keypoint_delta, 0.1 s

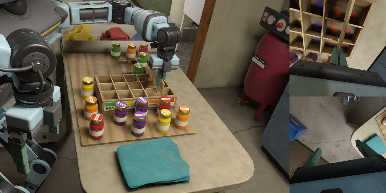R -161 431 417, 0 100 0, 21 0 98, 110. L 144 588 995, 0 100 0, 95 0 30, 3. Base. Camera 1470, 7 55 83, 99 -13 0

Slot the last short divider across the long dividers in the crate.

L500505499496500500504500503 B500500500
